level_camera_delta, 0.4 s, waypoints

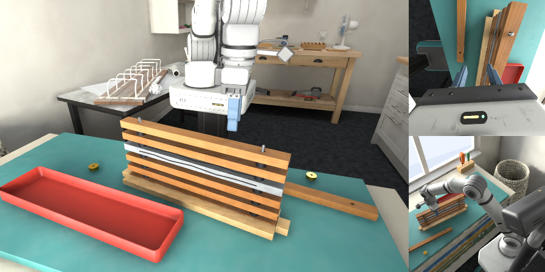R 67 203 475, 0 100 0, -25 0 -97, 46. Base. Camera 429, 0 45 89, 100 -1 0

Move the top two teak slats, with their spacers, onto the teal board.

R422480481500519500500
